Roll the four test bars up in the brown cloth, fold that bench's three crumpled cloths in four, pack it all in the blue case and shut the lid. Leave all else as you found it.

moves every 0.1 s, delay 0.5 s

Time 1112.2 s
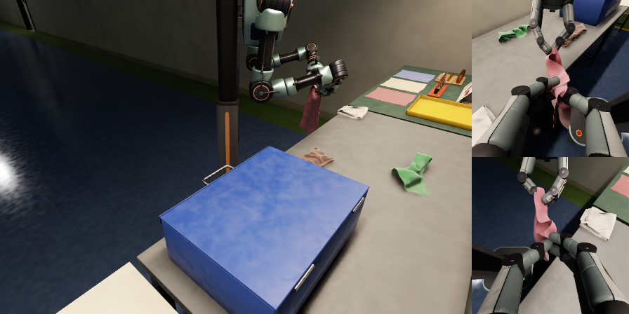C533 R606615580511564576599490494000t500494646i512506648m488505648e522596544 L608615605500555417401510507000t500515642i512506644m488505643e533596663

B515556426
B513553430
B512549435
B510544442
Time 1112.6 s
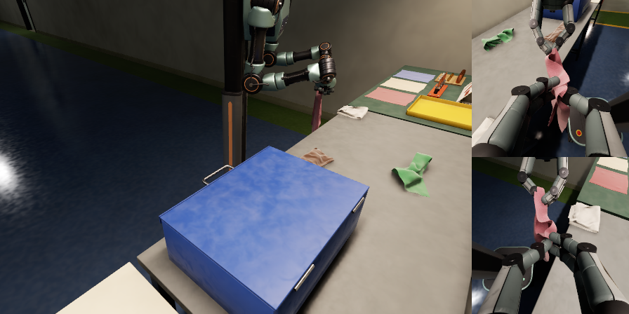C533 R609615584530564571595490470000t500494646i512506648m488505648e519596570 L617615609479555419405510531000t500515642i512506644m488505643e558596683

B509538449
B508534456
B507529463
B505523470
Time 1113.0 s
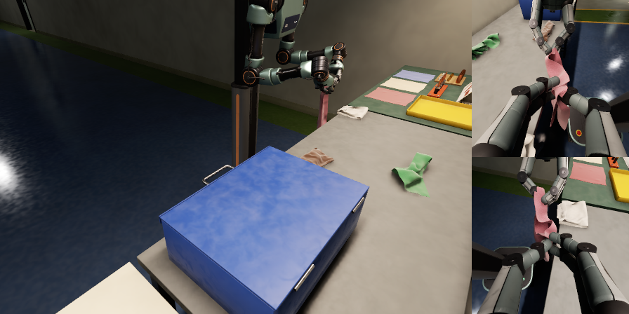C533 R613615588544564563586490450000t500494646i512506648m488505648e521596593 L625615610463555426414510551000t500515642i512506644m488505643e583596695

B503516478
B502510486
B501504494
hold
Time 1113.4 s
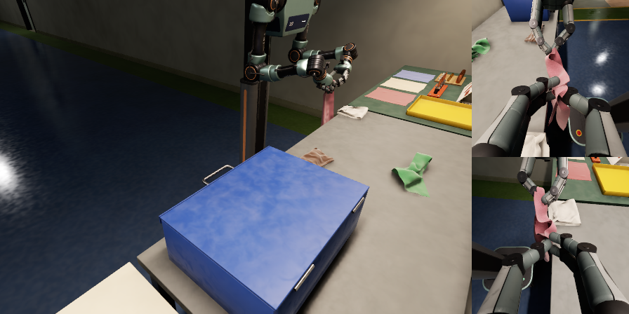C533 R615615590553564556578490438000t500494646i512506648m488505648e525596607 L631615610452555432422510562000t500515642i512506644m488505643e600596700

hold
hold
hold
hold
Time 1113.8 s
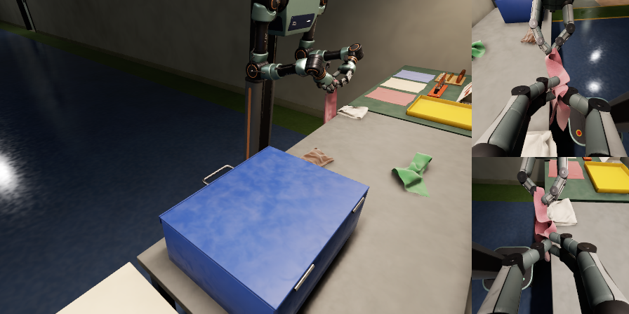C533 R617615591556564553574490434000t500494646i512506648m488505648e526596611 L633615610448555434426510567000t500515642i512506644m488505643e605596701

hold
hold
hold
hold
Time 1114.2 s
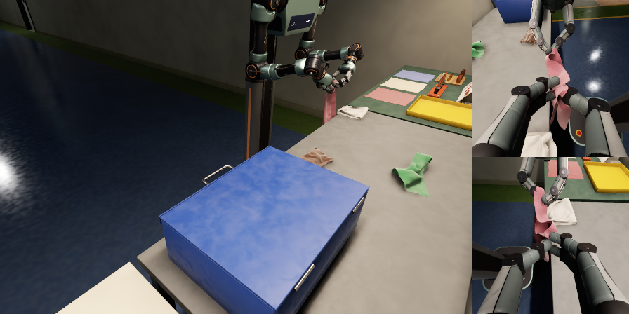C533 R616615590556564553574490434000t500494646i512506648m488505648e526596611 L633615609448555435426510567000t500515642i512506644m488505643e606596701

hold
hold
R506508493499500499500 L506508494499500499500
R512517485498500498500 L514517487498500498500
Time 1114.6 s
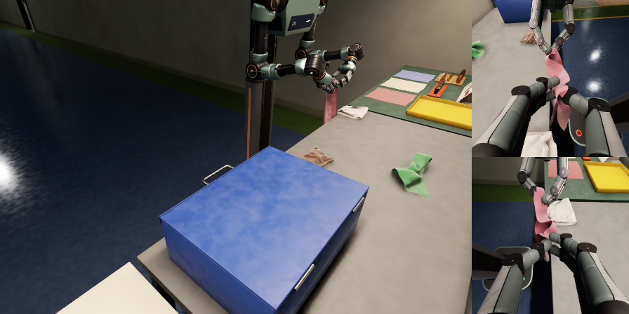C533 R616615590556564553574490434000t500494646i512506648m488505648e526596611 L633615609448555435426510567000t500515642i512506644m488505643e606596701

R515522481498500498500 L518522483498500498500
R516522481498500498500 L518522482498499497500
R516521481498500497500 L518521482498499497500
R515519482497500497500t500519490i500484492m500483492 L518520484498500497500
